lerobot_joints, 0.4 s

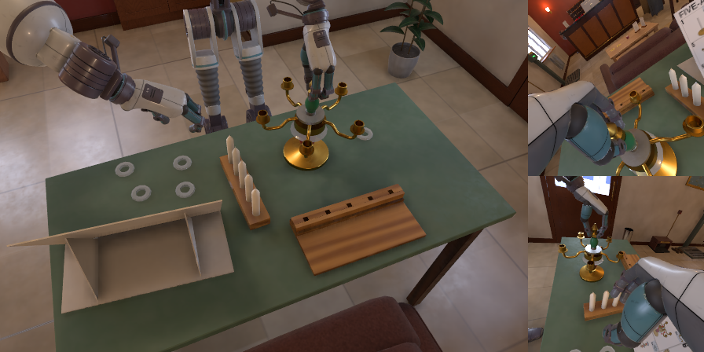R joints 112 69 -121 110 -53 45 143, 534 -263 264, -29 17 -94, 50 87 0, 53, tips 22 21 153, 34 94 155, 9 95 155. L joints 115 43 -125 135 39 -73 108, 526 102 254, 0 1 -100, -100 -3 0, 15, tips 23 -37 153, 35 -74 154, 7 -70 154. Torso joints 550. Base. Camera 1267 -291 941, -58 20 -79, 32 95 0
{"right_j1.pos": 112.2, "right_j2.pos": 69.3, "right_j3.pos": -120.8, "right_j4.pos": 109.6, "right_j5.pos": -52.6, "right_j6.pos": 44.9, "right_j7.pos": 142.9, "right_grip.pos": 45, "right_thumb_x.pos": 21.7, "right_thumb_y.pos": 20.7, "right_thumb_z.pos": 153.3, "right_index_x.pos": 34.0, "right_index_y.pos": 94.3, "right_index_z.pos": 155.0, "right_middle_x.pos": 9.2, "right_middle_y.pos": 94.6, "right_middle_z.pos": 154.8, "left_j1.pos": 114.6, "left_j2.pos": 42.7, "left_j3.pos": -124.9, "left_j4.pos": 134.9, "left_j5.pos": 39.3, "left_j6.pos": -72.7, "left_j7.pos": 107.6, "left_grip.pos": 13, "left_thumb_x.pos": 22.7, "left_thumb_y.pos": -36.8, "left_thumb_z.pos": 152.6, "left_index_x.pos": 34.6, "left_index_y.pos": -74.3, "left_index_z.pos": 154.5, "left_middle_x.pos": 7.0, "left_middle_y.pos": -70.1, "left_middle_z.pos": 153.9, "t1.pos": 549.9, "forward.pos": 0.0, "left.pos": 0.0, "turn_left.pos": 0.0}

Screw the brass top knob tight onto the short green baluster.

{"right_j1.pos": 112.5, "right_j2.pos": 69.5, "right_j3.pos": -120.7, "right_j4.pos": 109.7, "right_j5.pos": -52.7, "right_j6.pos": 45.0, "right_j7.pos": 143.1, "right_grip.pos": 45, "right_thumb_x.pos": 21.9, "right_thumb_y.pos": 20.2, "right_thumb_z.pos": 153.3, "right_index_x.pos": 34.1, "right_index_y.pos": 94.3, "right_index_z.pos": 155.0, "right_middle_x.pos": 9.2, "right_middle_y.pos": 95.3, "right_middle_z.pos": 154.7, "left_j1.pos": 115.0, "left_j2.pos": 51.4, "left_j3.pos": -124.9, "left_j4.pos": 133.2, "left_j5.pos": 39.9, "left_j6.pos": -50.1, "left_j7.pos": 75.4, "left_grip.pos": 0, "left_thumb_x.pos": 24.2, "left_thumb_y.pos": -66.9, "left_thumb_z.pos": 141.5, "left_index_x.pos": 31.1, "left_index_y.pos": -58.7, "left_index_z.pos": 148.7, "left_middle_x.pos": 7.3, "left_middle_y.pos": -56.8, "left_middle_z.pos": 147.4, "t1.pos": 548.9, "forward.pos": 0.0, "left.pos": 0.0, "turn_left.pos": 0.0}
